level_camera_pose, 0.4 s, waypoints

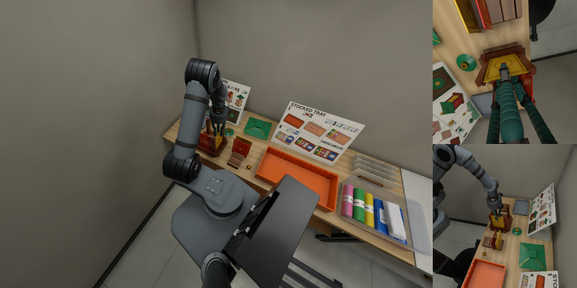R 13 717 565, 1 100 0, 1 0 -100, 26. Camera 881, 0 83 56, 100 0 0
R503679391501600500501500400026

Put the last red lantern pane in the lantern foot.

R505670391501600500513500401026
